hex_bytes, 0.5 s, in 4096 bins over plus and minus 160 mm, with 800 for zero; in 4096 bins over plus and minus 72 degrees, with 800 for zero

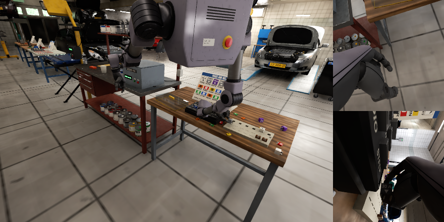R 486 577 1012, 64 53 -56, 72 -16 67, 10, tips 13 30 124, 22 65 125, 5 44 66, -11 40 58, -27 38 53. L -344 414 1127, -11 82 -57, -37 -56 -74, 24, tips 15 -20 124, 23 -73 125, 5 -44 74, -11 -40 66, -27 -38 59. Base. Camera 631, 2 46 89, 100 -4 0

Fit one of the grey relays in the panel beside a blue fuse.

8309C33EE834B7F879FFF7EF7DC81180082980E80080D7E87FE80D7F37FC8117E4800800800800800800C0F800800800800800800800800800800800800800800800800800800
